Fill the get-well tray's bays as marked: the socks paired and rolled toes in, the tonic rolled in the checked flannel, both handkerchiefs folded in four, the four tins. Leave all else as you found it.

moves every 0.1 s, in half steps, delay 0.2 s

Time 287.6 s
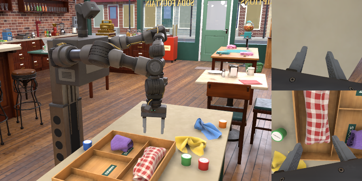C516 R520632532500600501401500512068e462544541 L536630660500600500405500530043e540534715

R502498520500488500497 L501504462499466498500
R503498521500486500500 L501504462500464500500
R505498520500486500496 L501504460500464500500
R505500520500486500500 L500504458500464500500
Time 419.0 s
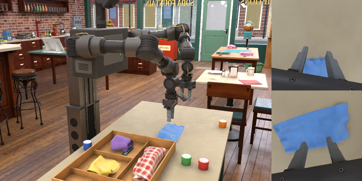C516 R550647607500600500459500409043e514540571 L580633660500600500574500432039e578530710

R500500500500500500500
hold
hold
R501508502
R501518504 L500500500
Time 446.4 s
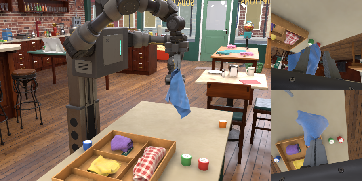C516 R554567582508600499592492461002e490486560 L559614621503571429600500504029e577547727

hold
hold
hold
hold
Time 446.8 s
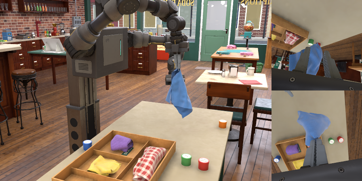C516 R554567582508600499592492461002e490486560 L559614621503571429600500504029e577547727

hold
hold
hold
hold
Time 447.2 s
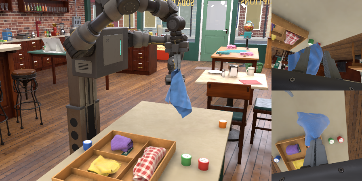C516 R554567582508600499592492461002e490486560 L559614621503571429600500504029e577547727

hold
hold
hold
hold
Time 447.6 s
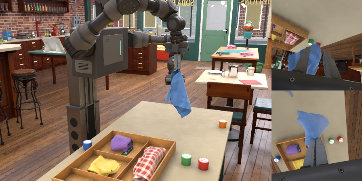C516 R554567582508600499592492461002e490486560 L559614621503571429600500504029e577547727

hold
hold
hold
hold
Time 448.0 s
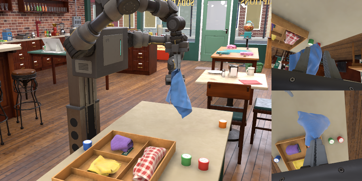C516 R554567582508600499592492461002e490486560 L559614621503571429600500504029e577547727

hold
hold
hold
hold
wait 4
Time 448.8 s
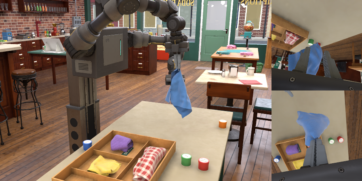C516 R554567582508600499592492461002e490486560 L559614621503571429600500504029e577547727

hold
hold
R500500500500508500500
R500498500502518499500
R498498501503530500500
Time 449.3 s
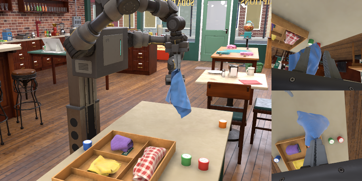C516 R554567582508600499592492461002e490486560 L559614621503571429600500504029e577547727

R498500501503536500500
R500500503503538500500
R500498503503540500500
R498498501503540500500
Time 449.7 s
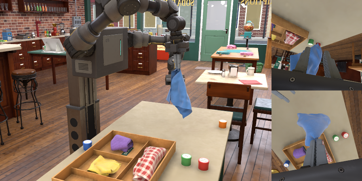C516 R553567583508600498581493442002e491487559 L559614621503571429600500504029e577547727

R498500501503540500500
R498500501503540500500e502502499
R498500501503540500500e496494505
R498498501502538499500e495488506
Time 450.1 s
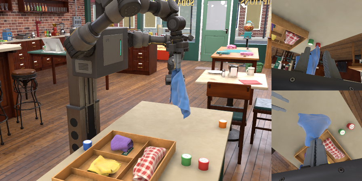C516 R553567583507600499558495419002e492488559 L559614621503571429600500504029e577547727

R500500503502540499500
R500498503503540500500
R498500501504540499500
R498500501504540499500e495494503
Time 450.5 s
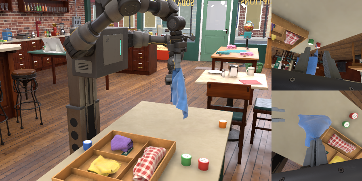C516 R553567583507600498536496407002e492487559 L559614621503571429600500504029e577546727

R497500500503540500500
R497498502503538500500
R500498503502540499500
R501500502502540499500
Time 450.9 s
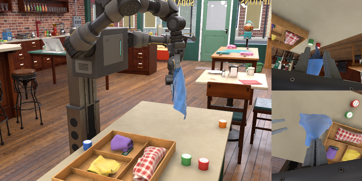C516 R553567584506600499505499400002e491488559 L559614621503571429600500504029e577547727

R500500500503540500500e498494504
R498500501503540500500
R497498502503540500500e497492502
R498498504502538499500
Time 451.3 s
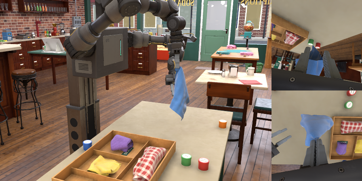C516 R553567584506600499479500402002e492488559 L560614620503571429600500504029e577547727

R500498503502538499500
R498500501503540500500e497498502
R500500500504542499500
R498498501503540498500
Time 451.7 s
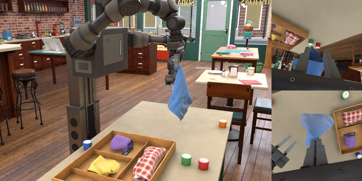C516 R553567584506600499450502414002e492487560 L559615621503571429600500504029e577547727

R498498501502540499500
R498498501503540500500e501500502
R500500503503540500500e499494506
R500498503503540500500e496490508
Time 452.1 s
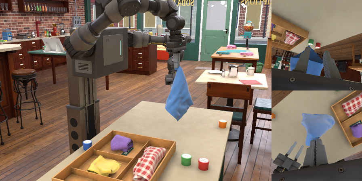C516 R553567585507600499427504432002e492488559 L559614621503571429600500504029e577547727

R500498503502540499500
R498498501502540499500
R498500501503540500500
R500500500503540500500e502502499
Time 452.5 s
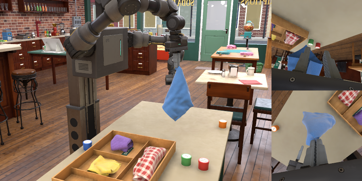C516 R553566585507600499412505452002e491487560 L559614621503571429600500504029e577547727

R498500501503540500500e496490505
R498498501502540499500
R498498504502538499500
R498498501502540499500
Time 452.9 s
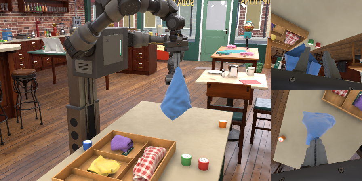C516 R552567585506600499402506479002e492487560 L560614620503571429600500504029e577547727

R500500500503538500500e498498501
R500500500503532500500
R498498501502522499500e495490506
hold
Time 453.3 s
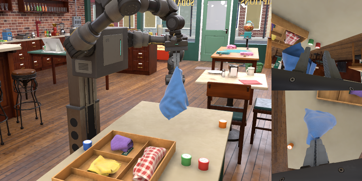C516 R552566586506600499401506509002e492487560 L559614621503571429600500504029e577547727

R498498501500504500500
hold
hold
hold
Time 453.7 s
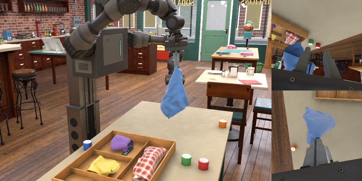C516 R552566586507600499401507514002e491486561 L559614621503571429600500504029e577547727

hold
hold
hold
hold
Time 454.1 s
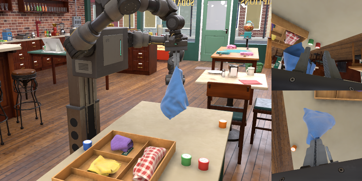C516 R552566586506600499401506514002e491486561 L559614621503571429600500504029e577547727

hold
hold
hold
hold
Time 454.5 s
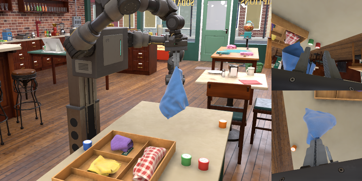C516 R552566586506600499401506514002e491486561 L559614621503571429600500504029e577547727

hold
hold
hold
hold
